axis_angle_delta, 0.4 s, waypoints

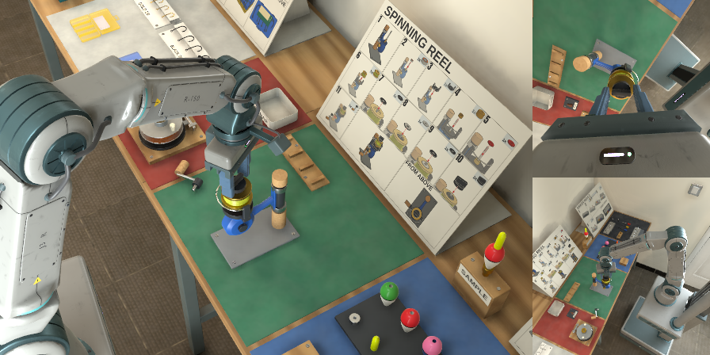R 452 160 195, -1 0 -100, -78 -63 0, 42. Base. Camera 192 -583 1168, 25 58 -78, 92 -39 0

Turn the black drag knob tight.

position: 0.0 0.0 0.0; rotation: 0.01 0.00 1.00 46.1
base: 0.0 0.0 0.0
